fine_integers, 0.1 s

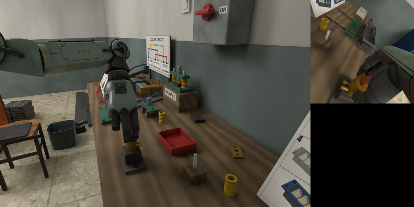R 499 262 108, -2 0 -100, 16 -99 -1, 32, tips 20 30 148, 31 82 150, 8 81 149, -13 49 76. Camera 562 -252 396, 4 93 -35, 100 -5 -3
49919,26193,10803,-31259,-2531,249,3236,1968,2976,14820,3111,8185,15019,790,8059,14910,-1332,4861,7566

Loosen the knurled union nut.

49999,26282,10792,-30288,-8189,71,1766,2260,5814,13960,2863,6466,14556,773,6795,14415,-1332,4863,7350
